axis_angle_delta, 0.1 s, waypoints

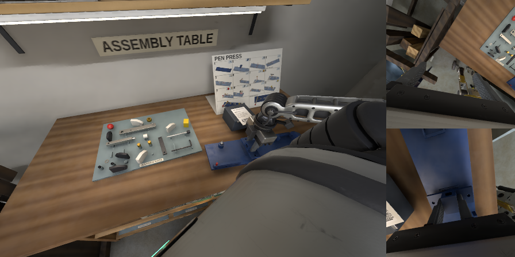R 196 -433 897, 0 0 -100, -88 47 0, 30. L 437 362 1251, 0 0 -100, 0 -100 0, 110. Base. Head -38 48. Camera 102 -49 1347, 53 -41 -74, -62 -79 0

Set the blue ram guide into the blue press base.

right position: 0.0 0.0 -0.4; rotation: -0.10 0.17 0.98 1.0; gripper: 0.0
left position: 0.0 0.0 0.1
base: 0.0 0.0 0.0
head: 0.3 0.0
